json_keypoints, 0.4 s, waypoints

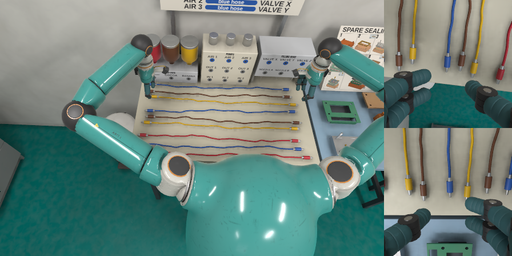R 487 -275 154, 0 -3 -100, 100 4 0, 37, tips 0 -28 146, 12 27 147, -12 27 147. L 472 362 160, 2 2 -100, -100 -5 -2, 36, tips 0 27 146, 12 -26 147, -12 -26 147. Base. Camera -170 193 951, 51 -1 -86, 2 -100 2
{"right": {"points": [486.6, -271.5, 274.1, 458.2, -275.8, 154.1, 515.2, -273.6, 154.1], "thumb": [0.0, -27.6, 145.7], "index": [11.5, 26.5, 146.7], "middle": [-11.5, 26.5, 146.7]}, "left": {"points": [469.3, 360.0, 279.7, 443.9, 361.0, 159.1, 500.2, 363.8, 160.4], "thumb": [0.0, 27.3, 145.7], "index": [11.5, -26.2, 146.6], "middle": [-11.5, -26.2, 146.6]}, "base": [0.0, 0.0, 0.000]}

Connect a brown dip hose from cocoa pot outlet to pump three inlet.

{"right": {"points": [486.1, -270.5, 274.1, 457.7, -275.0, 154.2, 515.0, -272.8, 154.2], "index": [11.5, 26.8, 146.9], "middle": [-11.5, 26.8, 146.9]}, "left": {"points": [468.0, 360.8, 279.3, 443.2, 361.5, 158.6, 499.0, 364.3, 160.1], "thumb": [0.0, 27.1, 146.0], "index": [11.5, -25.8, 147.0], "middle": [-11.5, -25.8, 147.0]}, "base": [-1.0, 9.4, 0.000]}
